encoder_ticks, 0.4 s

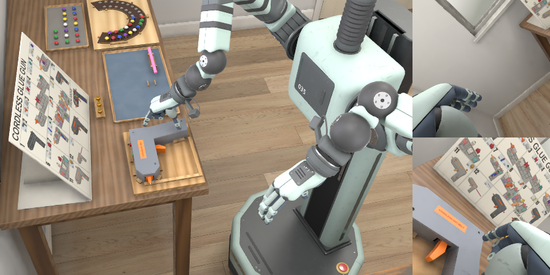R joints 137 10 34 122 54 10 36, 485 -180 93, 1 0 -100, 87 -49 1, 59, tips 13 -9 104, 13 88 104, 5 36 62, -8 34 55. L joints 170 61 50 120 79 -16 -37, 419 310 305, 0 0 -100, -100 0 0, 81, tips 13 10 103, 18 -89 104, 3 -90 105, -11 -90 102. Torso joints 666. Base. Camera 834 740 1096, -32 -60 -73, -90 43 4
3610,2167,2437,3436,2659,2163,2453,59,13,-9,104,13,88,104,5,36,62,-8,34,55,3986,2742,2612,3409,2949,1861,1627,81,13,10,103,18,-89,104,3,-90,105,-11,-90,102,666,0,0,2048

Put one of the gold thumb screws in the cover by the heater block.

3625,2315,2340,3390,2523,2212,2131,36,13,7,105,13,71,105,5,37,61,-8,34,55,3986,2741,2613,3410,2949,1861,1628,81,13,10,103,18,-89,104,3,-89,105,-11,-90,102,666,0,0,2048
